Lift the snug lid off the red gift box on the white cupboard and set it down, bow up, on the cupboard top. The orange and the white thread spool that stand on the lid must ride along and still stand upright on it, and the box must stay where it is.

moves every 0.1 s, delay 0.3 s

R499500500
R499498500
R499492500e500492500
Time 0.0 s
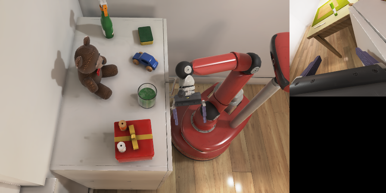C564 R550739332514553417403526500110e624726403

R500484500e500484500
R500477500e500478500
R500473500e499477499
R499473500e499477499
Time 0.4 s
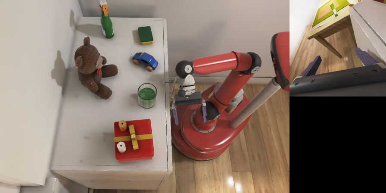C564 R550735332514554417403525500110e624723403

R499477500e500478500
R499480501e500479501
R499479501e500479500
R499479500e500479500
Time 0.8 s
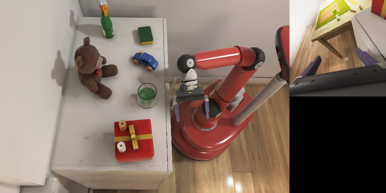C564 R550726332514554417403525500110e624716403

R499479499e500479500
R500480500e500479500
R500482500e501479500
R499488500e502481501
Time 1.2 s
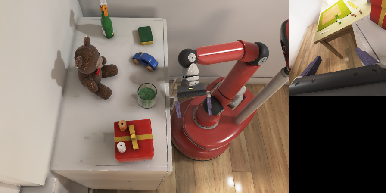C564 R550716332514554417403525500110e623705403

R499495500
hold
hold
hold
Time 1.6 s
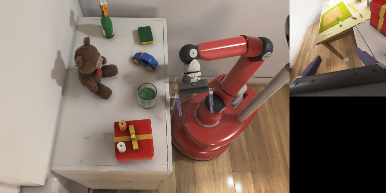C564 R550711332514554417403525500110e624698403

hold
hold
Re497502509
Re494503516
Re493504519
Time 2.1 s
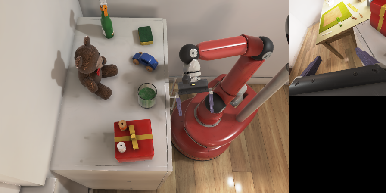C564 R550711332514554417403525500110e624698403

Re493504519
Re492505519
R498499499e493504516
R496497496498501501500e495502509
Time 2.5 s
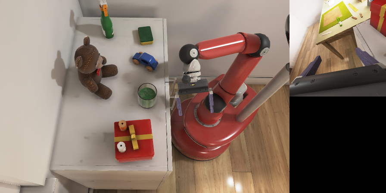C564 R550711332514554417403525500110e621700410

R493494492495502503500
R488490487492504506500
R483486481490506507500
R479482477488507508500
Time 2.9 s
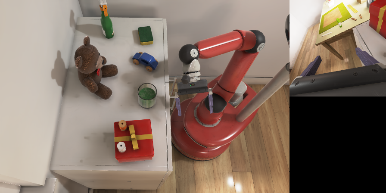C564 R549710331512551415403524501110e619701415

R477480474486508509500
R476479474485509509500
R476479474485510509500
R475479475485511508500
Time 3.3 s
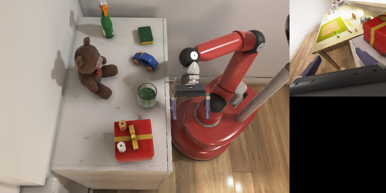C564 R541703322499537407401513507110e618700414

R475481477486512507500
R475482479488513506500
R476483481489513505500
R477485484490513504500
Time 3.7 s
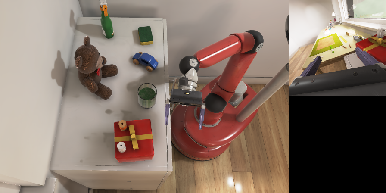C564 R532696313484519403402505518110e616699413

R478488487491514503500
R479489489493515502500
R480490490494515501500
R480491492496515501500
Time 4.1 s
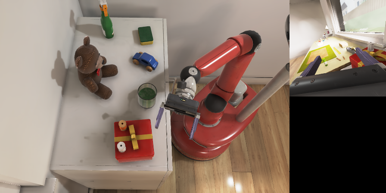C564 R521689305463502407407502537110e612698411

R482493494498515499500
R483494496499516498500
R484497498500516496500e497496490
R484499499501515495500e486498498
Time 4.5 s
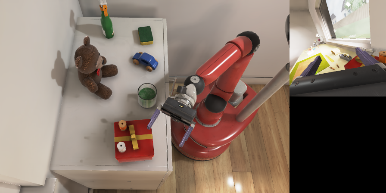C564 R513685301444496417417504556110e610696408

R485498501502515494500e480499502
R486500503504515493500e481498498
R488502504506515491500
R489503506507515490500
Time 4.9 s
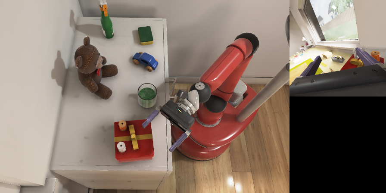C564 R507684300427502432432508573110e605695406

R491504508507515490500
R493504510508515490500
R495504511508514489500
R496504512509513488500
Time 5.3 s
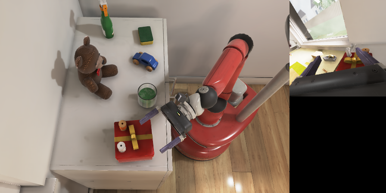C564 R503686302416518449450509586110e600694402

R497504512509512489500
R498504512508510490500
R499503510506509491500
R500502508504506494500
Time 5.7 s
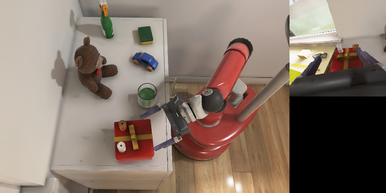C564 R501687306412535466466505594110e598693397

R500501505502504496500
R500500504
hold
hold
